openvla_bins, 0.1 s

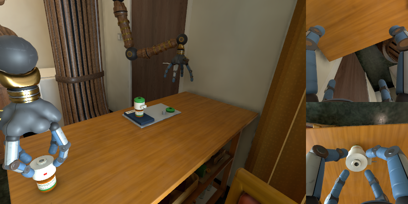R -314 160 454, -4 93 36, 8 -36 93, 68, tips 0 -44 179, 43 0 178, 0 44 179, -44 0 179. L 200 -195 1285, -4 93 36, -43 31 -85, 195, tips 0 110 179, 110 0 179, 0 -110 179, -110 0 179. Base. Camera 427, 4 -93 -36

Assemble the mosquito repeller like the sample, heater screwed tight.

128 130 128 128 128 128 76 128 128 128 128 128 128 128 128 128 128 128 128 128 128 128 128 128 128 255 128 128 128 128 128 128 128 128 128 128 128 128 128 128 128
